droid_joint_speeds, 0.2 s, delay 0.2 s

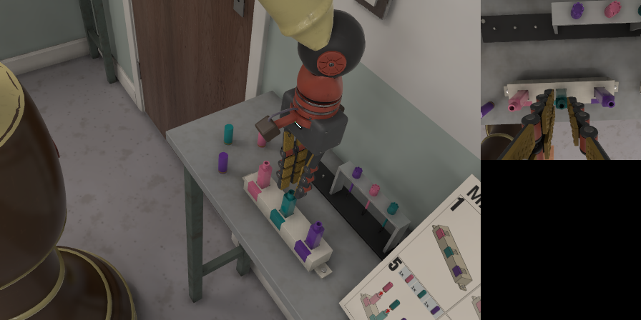R joints 43 25 29 83 0 43 -39, 486 -420 118, 0 0 -100, -6 -100 0, 19. Torso joints 261. Base. Camera 92 -730 729, 43 50 -76, 81 -59 7

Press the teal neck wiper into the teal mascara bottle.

[0.00, 0.00, 0.00, 0.00, 0.00, 0.00, 0.00, 0.86, 0.000, 0.000, 0.000, 0.00]
